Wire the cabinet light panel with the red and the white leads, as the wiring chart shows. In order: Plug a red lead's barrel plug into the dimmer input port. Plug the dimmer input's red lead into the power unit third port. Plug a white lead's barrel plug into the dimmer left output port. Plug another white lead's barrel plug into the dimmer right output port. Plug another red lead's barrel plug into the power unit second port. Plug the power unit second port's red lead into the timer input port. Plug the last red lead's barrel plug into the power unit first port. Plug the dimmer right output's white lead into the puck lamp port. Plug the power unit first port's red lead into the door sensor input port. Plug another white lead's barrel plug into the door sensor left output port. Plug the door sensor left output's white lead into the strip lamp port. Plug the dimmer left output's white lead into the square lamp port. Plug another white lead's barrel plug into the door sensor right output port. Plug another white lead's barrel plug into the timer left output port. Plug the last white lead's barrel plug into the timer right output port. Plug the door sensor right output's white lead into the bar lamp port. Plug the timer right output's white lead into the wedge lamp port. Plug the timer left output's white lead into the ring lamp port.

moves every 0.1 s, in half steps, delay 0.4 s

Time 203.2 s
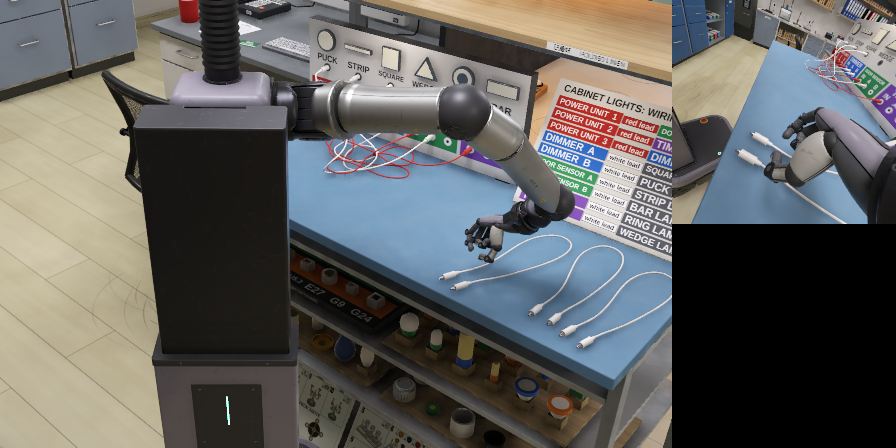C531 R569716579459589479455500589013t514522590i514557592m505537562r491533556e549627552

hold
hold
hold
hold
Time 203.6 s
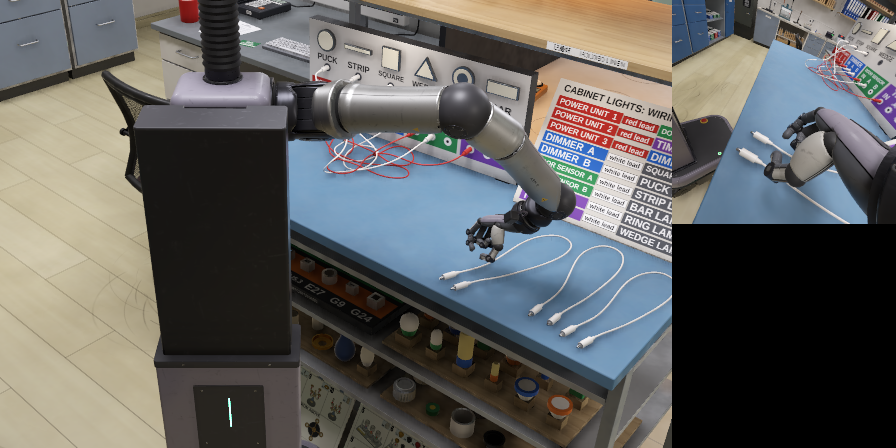C531 R569716579460589479455501589013t514522590i514557592m505537562r491533556e550627551

R490508498
R483520491500498500500
R476536486500496500500
R472548485
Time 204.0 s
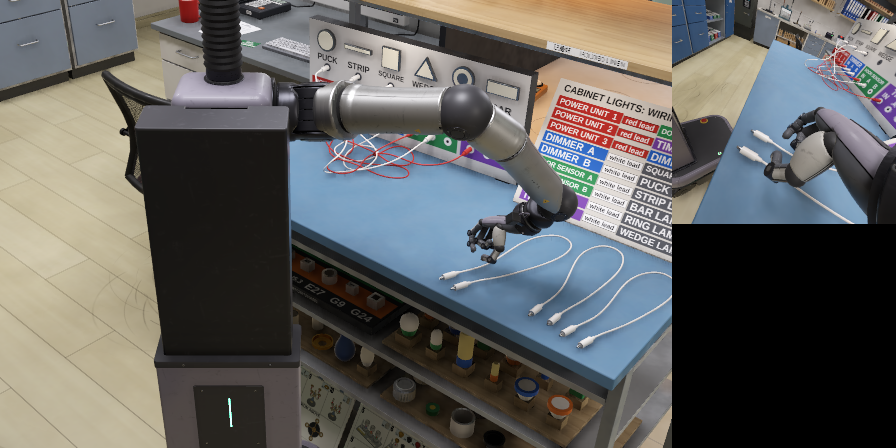C531 R569716579460589479455500589013t514522590i514557592m505537562r491533556e550627551

R472554485500496500500
R475556488
R482550492
R487542495
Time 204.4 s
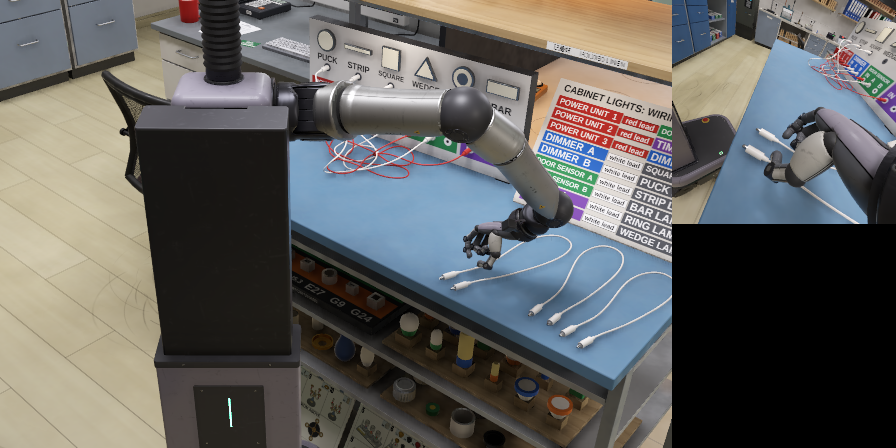C531 R567720577460589479454500589013t514522590i514557592m505537562r491533556e550628551

R493530498
R497518500t500504500i500496500
R497508500t500505500i500495500
hold
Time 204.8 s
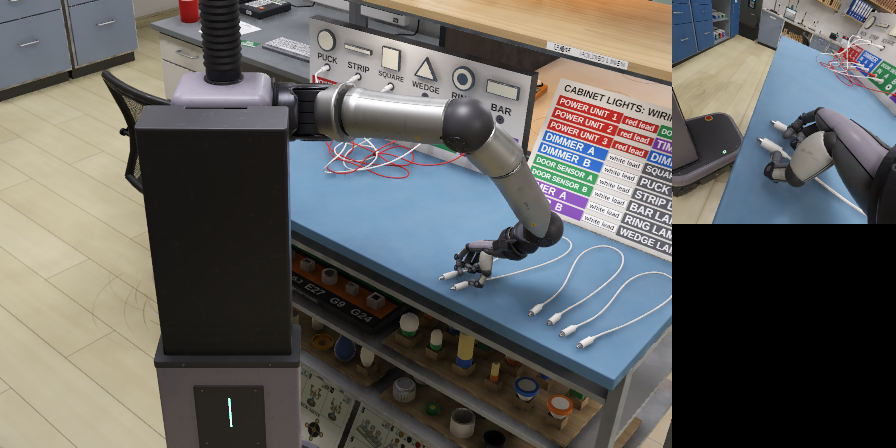C531 R564729575460589479453500588013t514522590i514557592m505537562r491533556e551633551

Ri500495500
Ri500495500
Rt500501500i501495500
Rt500502500i501495500
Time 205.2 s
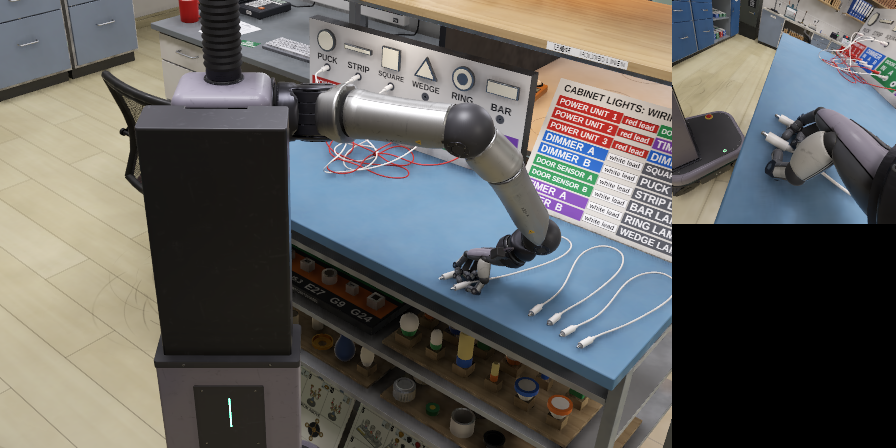C531 R563732575460589478453500588008t514525590i515554592m505537562r491533556e552635552

Rt501502499i501496498
R499500501t501511494i502489493m500500498r500500498
Rt503518489i504483487m500500497
R500498503t503520487i504483486r500500497
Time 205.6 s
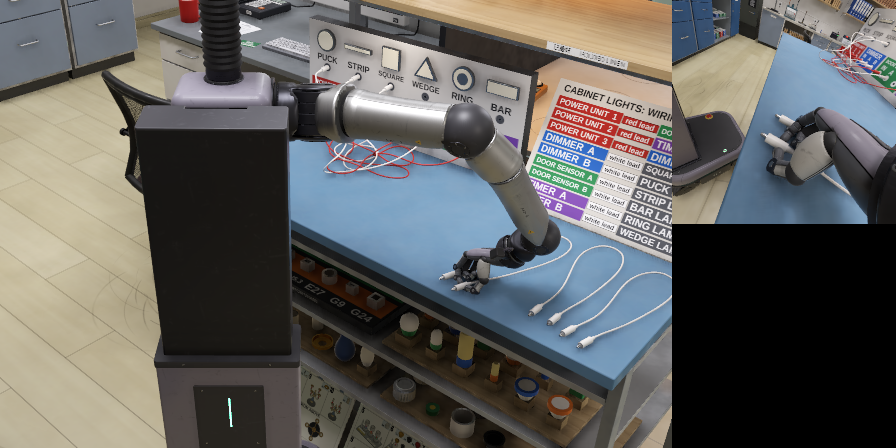C531 R563732575460589478453500588004t514526591i515549592m505537562r491533556e552635552

R501490507t503521488i504481487m500500497
R505480514r500500498
R507466529m500500497r500500498
R510456546500504500500t503520487i504481486r500500498
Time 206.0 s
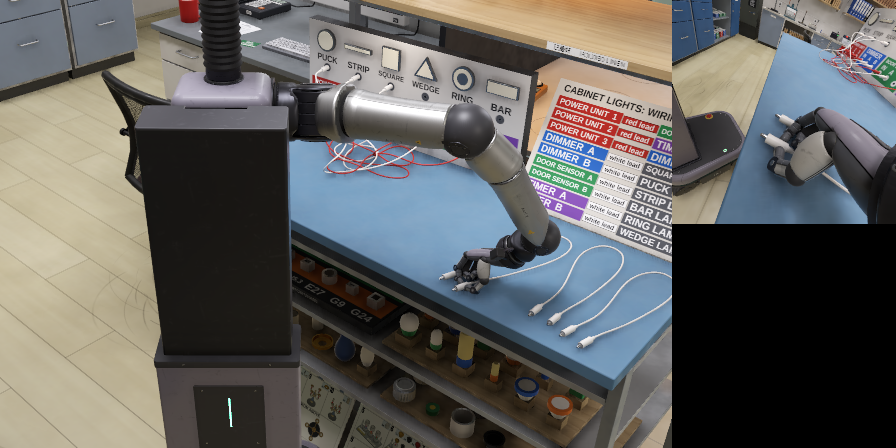C531 R563732575460589478453500588002t515528590i516547591m505537560r491533554e552636552

R510452564500520500500
R511452580503538500500i504481485m500500498r500500498
R509454592503556500500
R506458604504566502500
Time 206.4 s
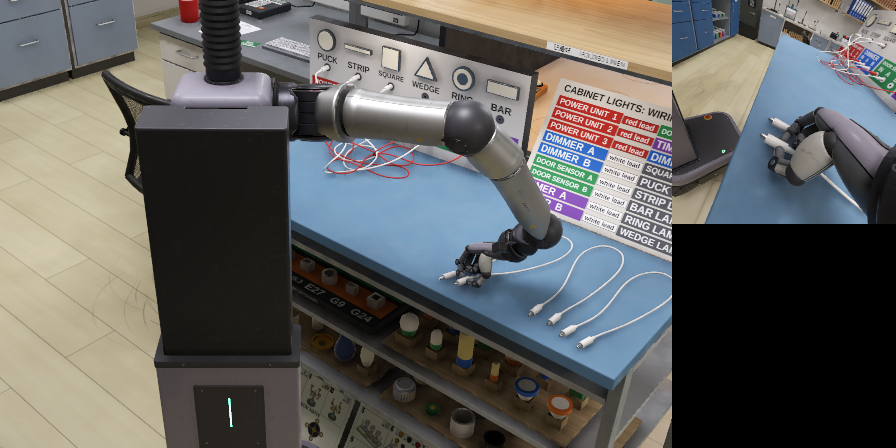C531 R564729577460589478452500588001t514529590i516547592m505537557r491534551e552634552

R503464609504572502500m500500498r500501498
R500470612506576500500
R497476612504576499500
R496480613504578499500
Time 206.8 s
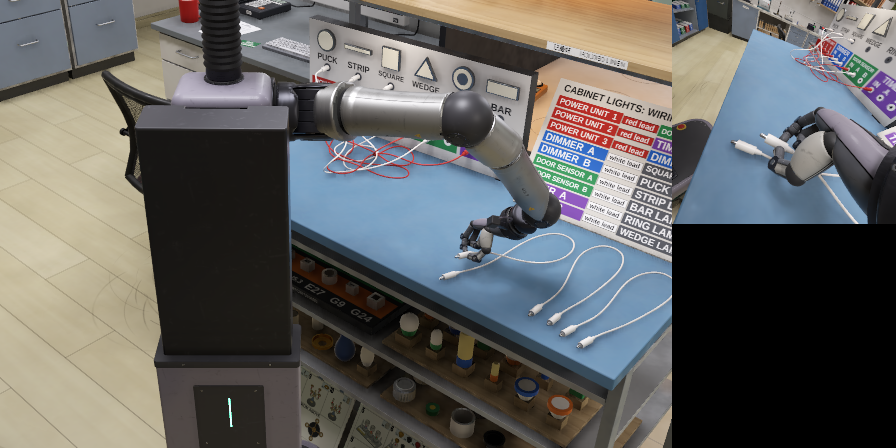C531 R566722590457589488472499596001t514529590i516547592m505537555r491534549e551630551

R493482613504576499500m500501499r500501499
R492486614504576499500
R490488613506576497500
R489492614504576496500
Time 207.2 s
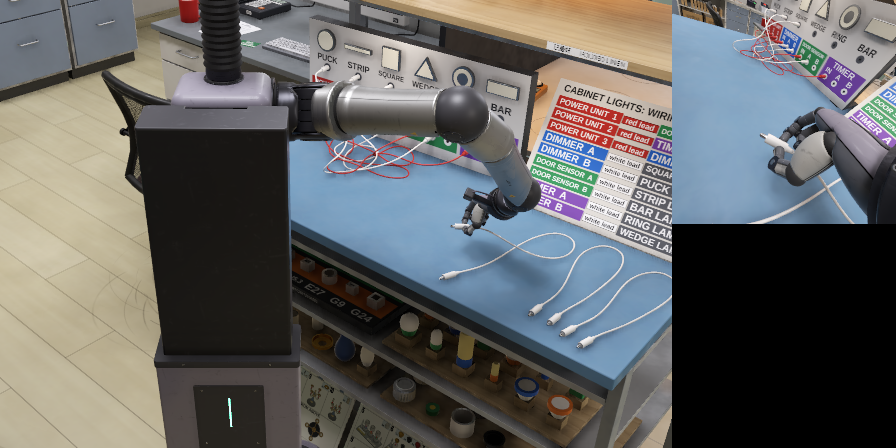C531 R566717609456589509514497599001t514529590i516547592m505537553r491535548e548626548

R487494613503576497500
R486496611503576497500e530566532
R486496611502576496500e538578552
R486498611502576496500
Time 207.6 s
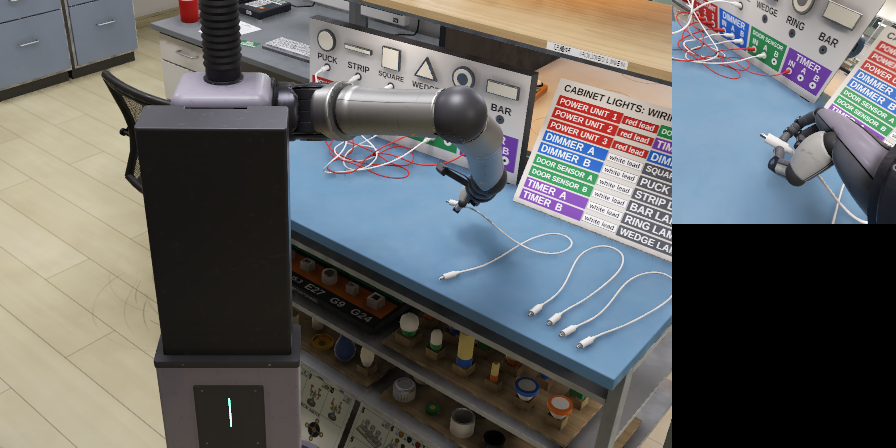C531 R566715628464589528554495584001t514529590i516547592m505538552r491535547e548626547

R485498613502576496500
R485498613500576494500
R486500614500576494500
R487500613499576493500
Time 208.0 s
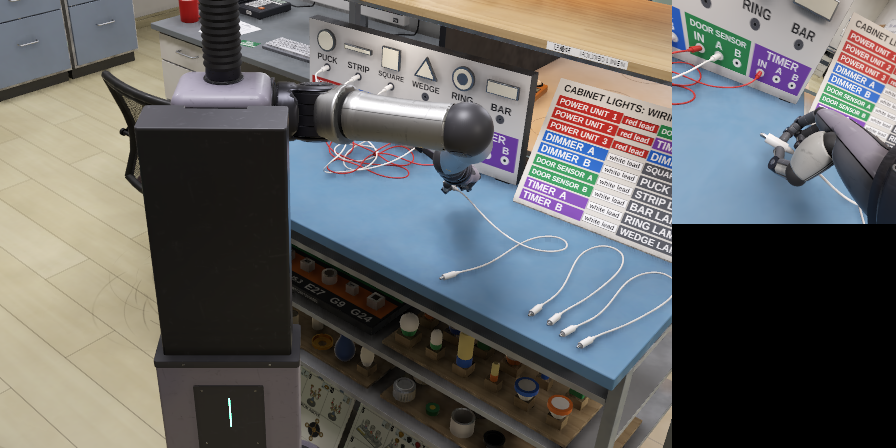C531 R565715647481589542584493554001t514529590i516547592m505538552r491535547e552635551

R487502613499576493500
R486502611499576493500
R488504610499576493500
R488506607499576493500e427516680
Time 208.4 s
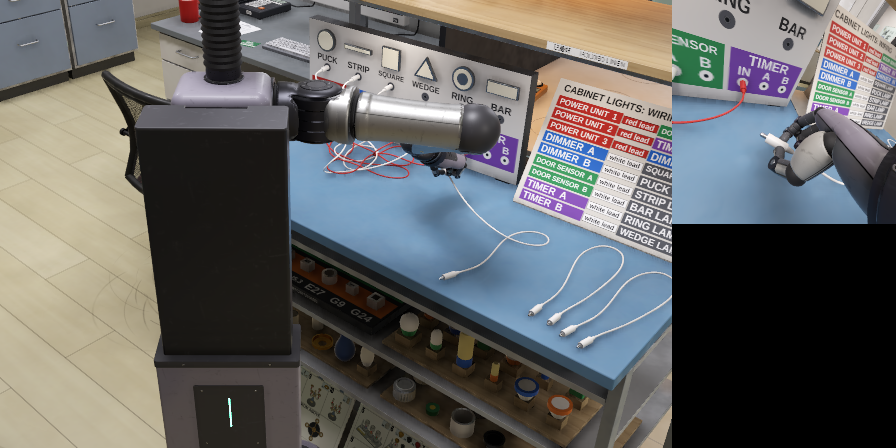C531 R564715665501589546599492514001t514529590i516547592m505538552r491535547e559645573

R489508594500570494500
R489508582499560496500
R493510566499546499500
R498508554499534499500
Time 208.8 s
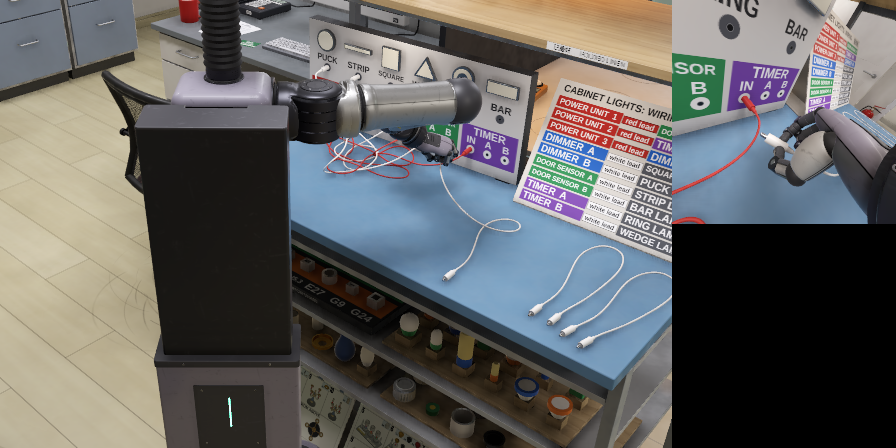C531 R563716683523589540595488472001t514529590i516547592m505538552r491535547e557646606

R500508538
R502504523t504520486i504481486r500501500
R502502511501502499500
R503500506
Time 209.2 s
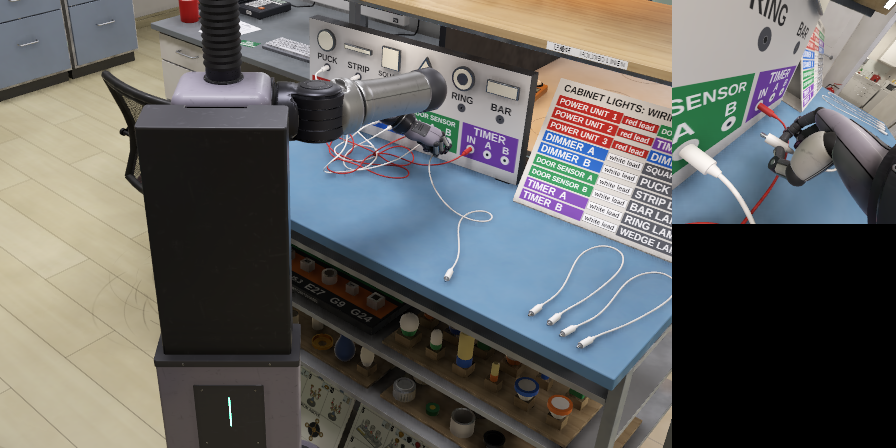C531 R563718696536588529581486443001t514529590i516547591m505538552r491535547e543650629

hold
hold
hold
hold
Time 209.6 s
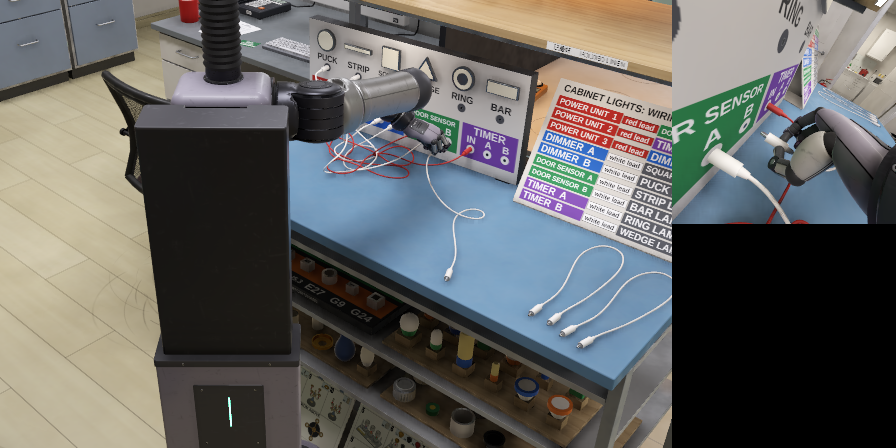C531 R563719700538588527577486438001t515529590i516547592m505538552r491536547e536652636

hold
hold
R497496494
hold
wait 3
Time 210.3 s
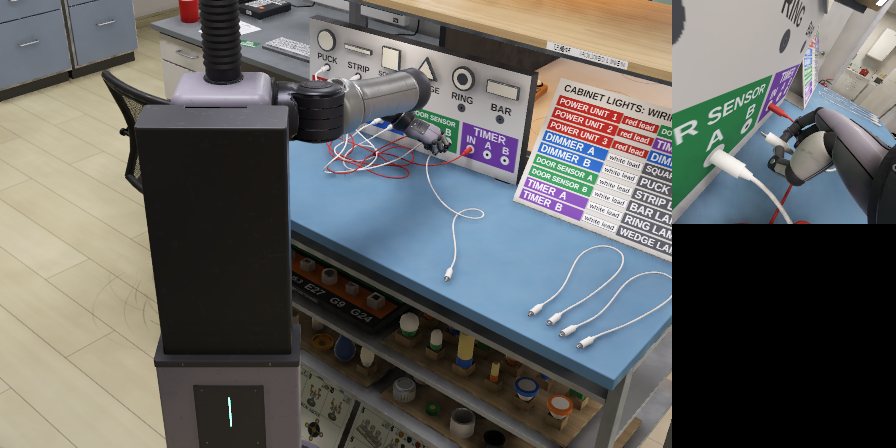C531 R563719700538588527577486438001t515529590i516547592m505538552r491536547e536652636

hold
hold
R499498499
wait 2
R504500510499502501500
R509502522497504503500
R513502526
R510502523
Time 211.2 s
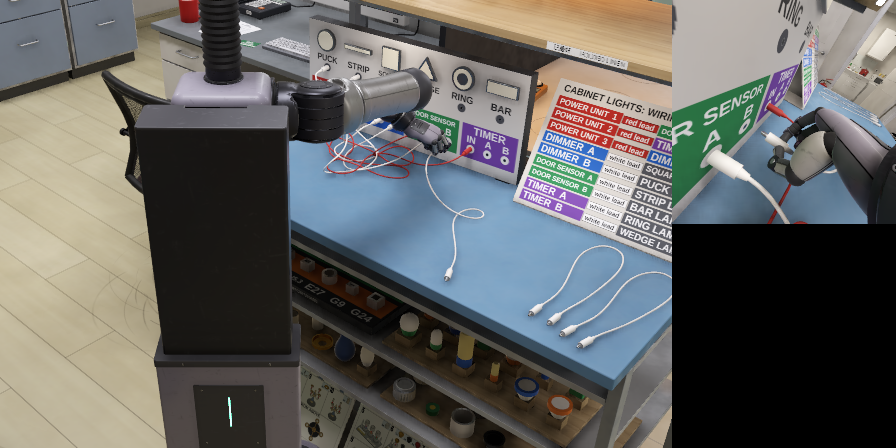C531 R563719700538588527577486438001t515529590i516547592m505538552r491536547e537652636

R509498516501500499500
R507496510503498497500
R504494507506498495500
R504494504506498495500
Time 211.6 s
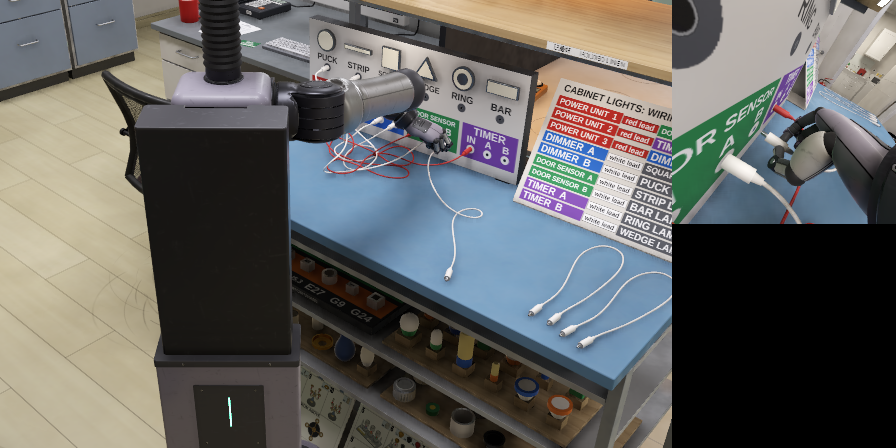C531 R565720703538589525576486437001t515529590i516547592m505538552r491536547e533654638

R503494503
hold
hold
R500496503501500499500
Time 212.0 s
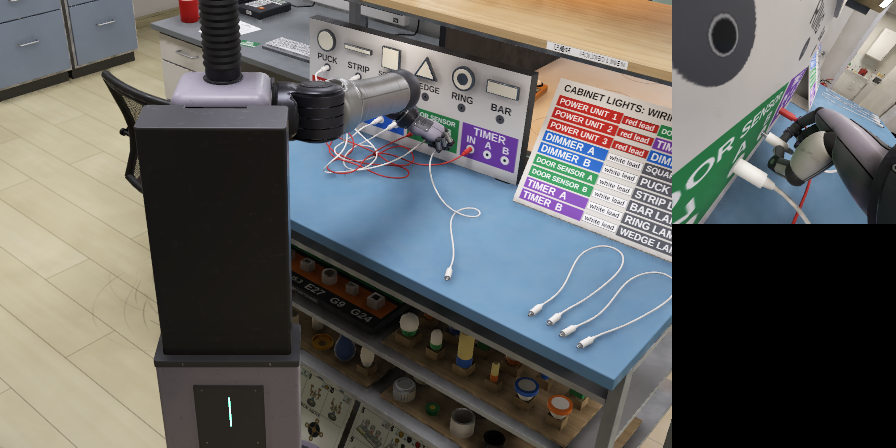C531 R566719705539588527576486437001t515529590i516547592m505538552r491536547e531654639

R501494504504500496500
R503494506509498495500
R504496510512498492500
R505496512513496491500
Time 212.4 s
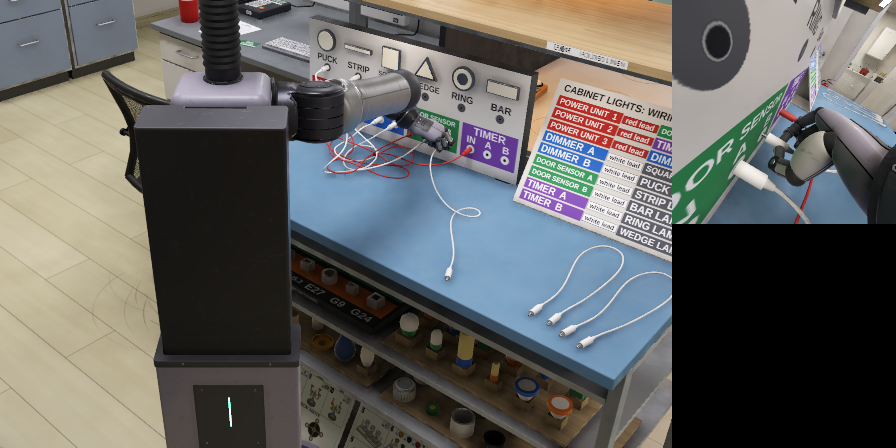C531 R567719705540587528576486437001t515529590i515547592m505538552r491536547e531654639

R507496516
R508496517
R508496520503500497500
R509498522
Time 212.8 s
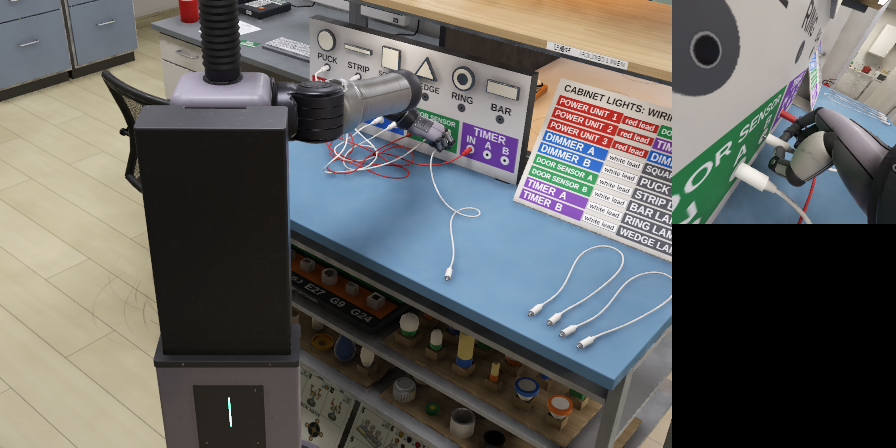C531 R567719706542585532576486437001t514529590i515547592m505538552r491536547e532654639

R506498519
hold
R505498512t505519488i505480484
R501498507
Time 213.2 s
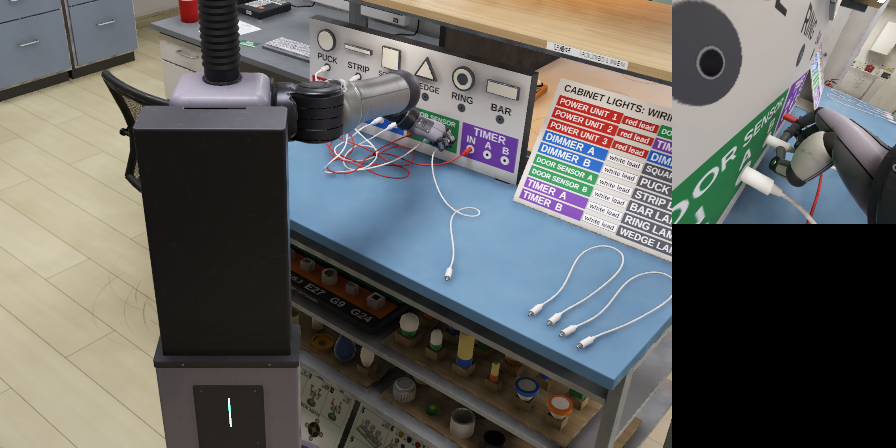C531 R568719707544583535576486437001t513529590i515548592m505538552r491536547e531655639

R499498501
R496498498
R496498496
hold
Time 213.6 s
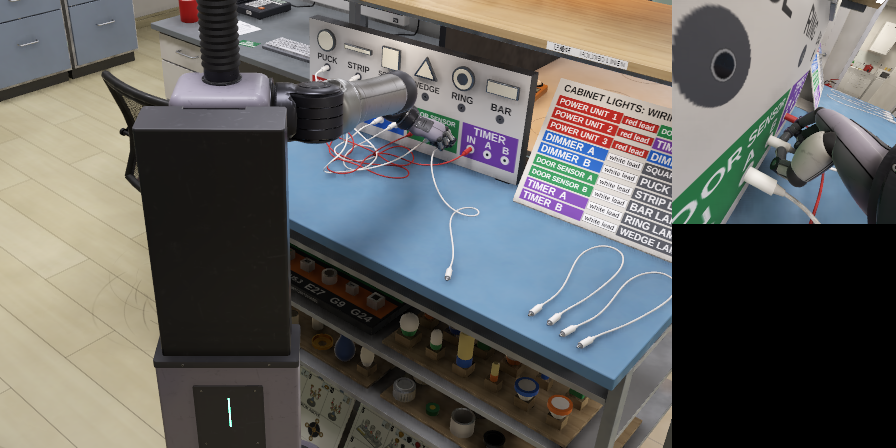C531 R568719708544583535576486437001t512530589i515548592m505538552r491536547e530655640

R496498498
hold
hold
Rt502512494i503488493
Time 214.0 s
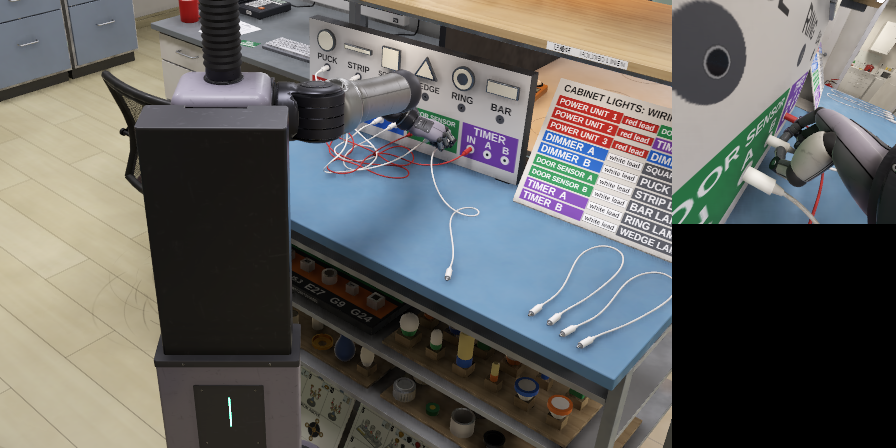C531 R568719707544582535576486437001t513529590i515548592m505538552r491536547e532655639

Rt500501500i500498500
Rt500499500i500501500
Rt500497500i500503500
Rt500496499i500503499
Rt500493500i499508499m500499502r500499502
Rt501495500i499508499m500499506r500498505
